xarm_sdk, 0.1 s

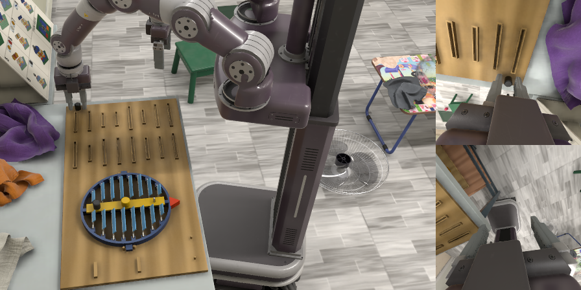R 332 -113 88, 0 0 -100, 0 -100 0, 94. L 545 93 30, 0 0 -100, 96 29 0, 28. Base. Camera 45 1221 1072, 5 -70 -71, -99 -12 5
right.set_servo_cartesian([331.6, -112.8, 88.5, 180.0, 0.1, 0.0])
right.set_gripper_position(850)
left.set_servo_cartesian([544.7, 93.2, 30.3, 179.9, 0.1, 107.0])
left.set_gripper_position(253)
base.move(0.0, 0.0, 0.0)

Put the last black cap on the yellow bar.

right.set_servo_cartesian([331.7, -112.7, 88.4, 179.9, 0.1, 0.0])
left.set_servo_cartesian([545.0, 93.9, 30.3, 179.8, 0.6, 107.0])
left.set_gripper_position(0)
base.move(0.1, 0.1, 0.0)
